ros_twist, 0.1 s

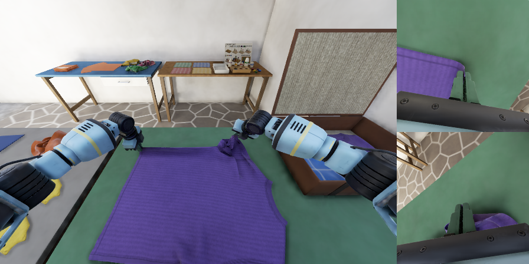R 686 -204 913, 59 11 -80, -25 -92 -31, 3. L 636 309 851, 19 -1 -98, 98 2 19, 3. Base. Head 0 41. Camera 168 0 1378, 75 0 -66, 0 -100 0

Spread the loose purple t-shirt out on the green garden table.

right_twist: {linear: {x: -0.101, y: 0.010, z: 0.119}, angular: {x: 0.05, y: -0.08, z: 0.07}}
right_gripper: {position: 0.003}
left_twist: {linear: {x: -0.033, y: 0.002, z: 0.040}, angular: {x: 0.01, y: -0.12, z: 0.01}}
left_gripper: {position: 0.000}
cmd_vel: {linear: {x: 0.000, y: 0.000}, angular: {z: 0.00}}
head: {pan: 0.00, tilt: 0.00}
